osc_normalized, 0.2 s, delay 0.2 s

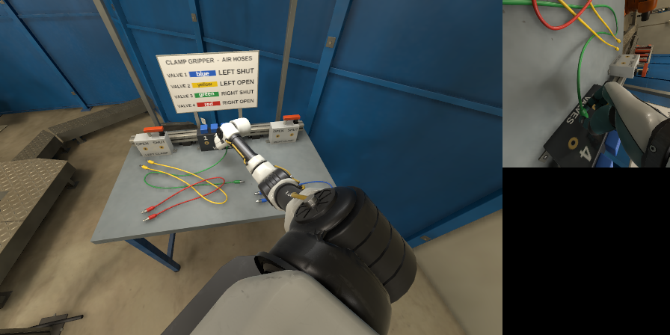R 596 -488 68, 40 -53 -75, 56 79 -26, 2, tips 14 36 124, 15 61 125, 6 45 63, -10 43 56, -22 42 51. Base. Head -48 49. Camera 45 -63 688, 44 -49 -76, -74 -67 0

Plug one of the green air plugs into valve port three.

[0.009, -0.029, -0.003, 0.002, 0.002, -0.016, 1.00, 0.000, 0.000, 0.000, 0.000, 0.000, 0.000, 0.000, 0.000, 0.000, 0.000, 0.000, 0.000, 0.000, 0.000, 0.000, 0.000, 0.000, 0.000, 0.000, 0.000]
